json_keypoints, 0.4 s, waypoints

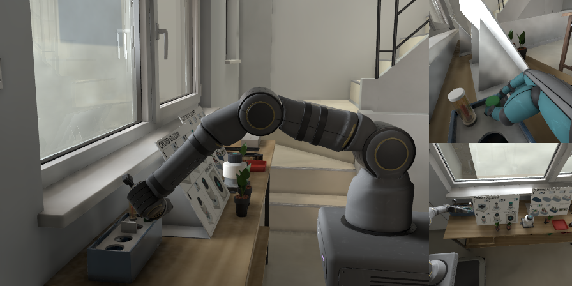R 600 -150 82, 60 -53 -60, -67 -75 -1, 9, tips 17 24 104, 14 53 105, 6 38 53. Base. Camera 256 981 487, 15 -97 -18, -99 -15 0
{"arm": {"points": [528.0, -86.5, 153.8, 609.9, -139.6, 82.5, 590.7, -160.9, 82.2], "thumb": [17.3, 24.1, 104.1], "index": [13.6, 52.6, 105.1], "middle": [5.7, 38.2, 52.5]}, "base": [0.0, 0.0, 0.000]}

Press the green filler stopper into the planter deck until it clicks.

{"arm": {"points": [529.3, -86.7, 163.5, 607.4, -143.2, 91.3, 594.1, -158.0, 91.3], "thumb": [15.9, 47.8, 94.7], "index": [17.6, 27.6, 94.1], "middle": [5.7, 38.2, 52.4]}, "base": [0.1, 0.4, 0.000]}
